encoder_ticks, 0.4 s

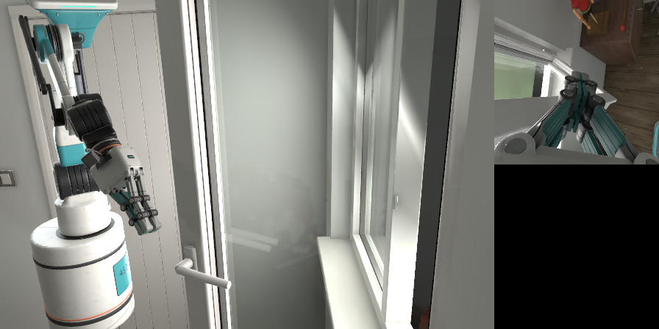R joints 55 3 115 15 51 -137, 430 -490 1519, 52 -41 -75, -79 9 -61, 0. Torso joints 446. Camera 696 -1189 1849, -9 95 -29, 100 8 -5
2678,2078,3355,2218,2623,487,0,446

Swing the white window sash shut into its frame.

2749,2155,3362,2463,2751,318,0,446
